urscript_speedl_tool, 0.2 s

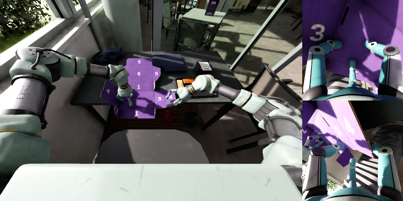R 124 556 382, -66 75 -1, 39 32 -86, 52, tips 0 -34 147, 30 17 147, -29 17 147. L -163 586 420, 0 100 1, 50 -1 87, 64, tips 0 42 146, 34 -19 145, -34 -20 145. Base. Camera 1402, 0 81 58, 100 0 0

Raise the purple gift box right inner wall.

speedl(in_tool([-0.129, -0.073, 0.005, -0.13, 0.22, 0.01]), a=5) # right
rq_move(162) # right
set_thumb([0.000, 0.000, 0.000]) # right
set_index([0.000, 0.000, 0.000]) # right
set_middle([0.000, 0.000, 0.000]) # right
speedl(in_tool([0.000, 0.000, 0.000, 0.00, 0.00, 0.00]), a=5) # left
rq_move(126) # left
set_thumb([0.000, 0.000, 0.000]) # left
set_index([0.000, 0.000, 0.000]) # left
set_middle([0.000, 0.000, 0.000]) # left
set_base([0.000, 0.000, 0.00])
